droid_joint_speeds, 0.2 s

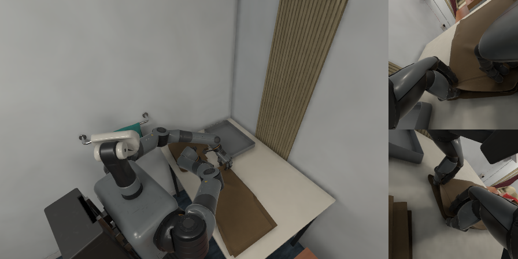R joints 76 -7 -101 56 64 -97 151, 527 95 20, 3 -6 -100, 41 -91 7, 18, tips 17 29 124, 25 63 125, 6 64 124, -14 59 121. L joints 67 32 -80 56 123 -48 -68, 637 52 20, 0 -5 -100, -10 99 -5, 15, tips 16 -30 124, 25 -60 126, 6 -61 124, -13 -57 121. Torso joints 618. Base. Camera -23 -399 1034, 52 56 -64, 69 -72 -8

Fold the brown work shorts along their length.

[0.00, 0.02, 0.00, 0.00, -0.01, 0.01, -0.02, 0.89, 0.000, 0.006, -0.001, 0.004, -0.009, -0.001, 0.000, -0.006, -0.001, 0.001, -0.015, 0.000, 0.01, -0.03, 0.00, -0.02, -0.01, 0.00, 0.02, 0.99, 0.004, -0.019, -0.003, -0.001, 0.024, -0.002, 0.000, 0.018, -0.003, 0.001, 0.009, 0.004, 0.000, 0.000, 0.000, 0.00]
